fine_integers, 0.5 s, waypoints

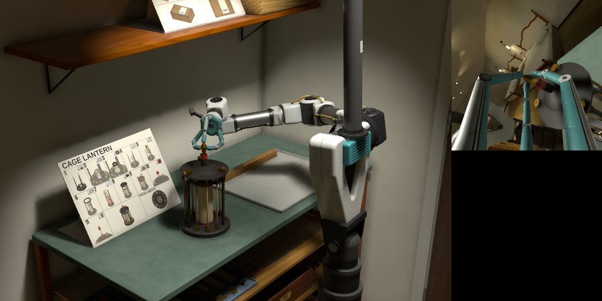R 493 81 306, -50 86 -10, 3 -10 -99, 18, tips 0 -15 199, 13 8 199, -13 8 200. Base. Camera -777 1592 1108, 57 -73 -38, -79 -61 0
49343,8075,30576,-16367,-4192,4080,1804,0,-1528,19866,1347,819,19950,-1298,794,19952,0,0,0

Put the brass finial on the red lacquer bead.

49344,8088,30217,-16375,-4187,4088,1759,0,-1634,19869,1450,830,19951,-1414,796,19953,-8,9,-2
